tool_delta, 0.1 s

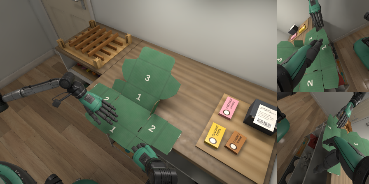R -3 718 210, 19 97 17, -71 1 70, 96, tips 15 -12 123, 21 102 125, 4 107 125, -12 107 122, -28 105 102. L -235 704 426, -1 100 0, -90 -1 44, 30, tips 55 -104 74, 27 -143 97, 4 -154 102, -18 -145 98, -39 -123 85. Base. Camera 1610, -4 78 63, 100 5 0

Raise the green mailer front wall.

R500500500500500500500t500500500i500503499m500500500r500500500l500500500 L500500500500500500502t507505503i499503504m500502502r500500500 B500500500
